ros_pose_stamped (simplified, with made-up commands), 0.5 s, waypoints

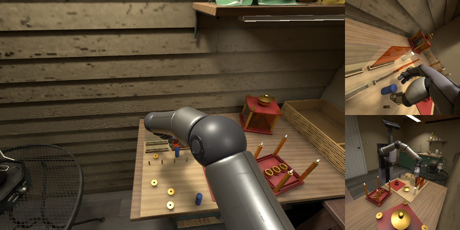R 587 -35 81, 0 0 -100, 41 -91 0, 33, tips 12 17 104, 20 62 106, 5 62 105, -8 34 55. Base. Camera 138 -3 594, 79 -2 -61, -2 -100 0
pose: {position: {x: 0.5865, y: -0.0351, z: 0.0805}, orientation: {x: 0.978, y: 0.211, z: -0.001, w: 0.001}}
gripper: {position: 0.0329}
thumb: {thumb_x: 0.0124, thumb_y: 0.0166, thumb_z: 0.1045}
index: {index_x: 0.0202, index_y: 0.0618, index_z: 0.1056}
middle: {middle_x: 0.0055, middle_y: 0.0623, middle_z: 0.1051}
ring: {ring_x: -0.0083, ring_y: 0.0339, ring_z: 0.0553}
base: {forward: 0.0000, left: 0.0000, turn_left: 0.000}

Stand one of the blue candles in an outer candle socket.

pose: {position: {x: 0.5865, y: -0.0351, z: 0.0545}, orientation: {x: 0.978, y: 0.211, z: -0.004, w: -0.001}}
gripper: {position: 0.0224}
thumb: {thumb_x: 0.0124, thumb_y: 0.0211, thumb_z: 0.1045}
index: {index_x: 0.0202, index_y: 0.0554, index_z: 0.1056}
middle: {middle_x: 0.0055, middle_y: 0.0578, middle_z: 0.1051}
ring: {ring_x: -0.0084, ring_y: 0.0340, ring_z: 0.0551}
base: {forward: -0.0001, left: -0.0002, turn_left: 0.000}
